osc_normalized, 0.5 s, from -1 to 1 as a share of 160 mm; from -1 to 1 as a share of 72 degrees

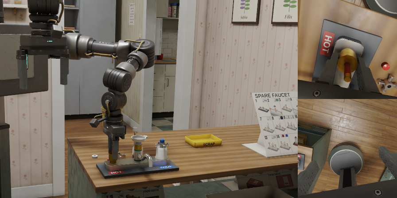R 599 -157 398, 0 0 -100, 0 -100 0, 110. L 454 237 70, 0 0 -100, -92 40 0, 32. Base. Camera 1433 -717 550, -64 75 -19, 76 65 4

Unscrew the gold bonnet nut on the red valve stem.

[0.000, 0.000, 0.000, 0.000, 0.000, 0.000, -1.00, -0.002, 0.004, 0.001, 0.000, 0.000, 0.779, 0.58, 0.000, 0.000, 0.000]
